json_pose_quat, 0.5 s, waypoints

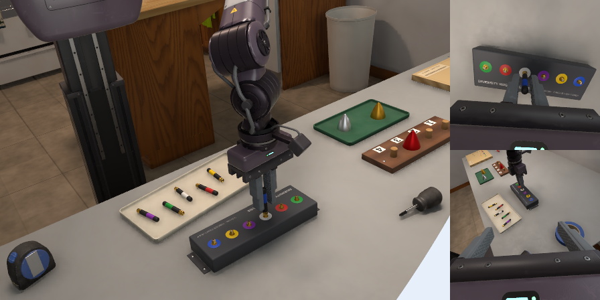R 496 -283 1075, 21 83 -52, 95 -31 -10, 110. L 594 149 871, 0 0 -100, 21 -98 0, 18. Camera 1208 -175 1383, -80 34 -50, 44 89 -11
{"right": {"position": [0.496, -0.283, 1.075], "rotation": [0.323, -0.721, -0.492, -0.367], "gripper": 0.110}, "left": {"position": [0.594, 0.149, 0.871], "rotation": [0.001, 0.994, 0.107, 0.000], "gripper": 0.018}}

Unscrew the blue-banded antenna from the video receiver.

{"right": {"position": [0.496, -0.283, 1.076]}, "left": {"position": [0.595, 0.150, 0.871], "rotation": [0.003, 0.903, -0.431, 0.000]}}
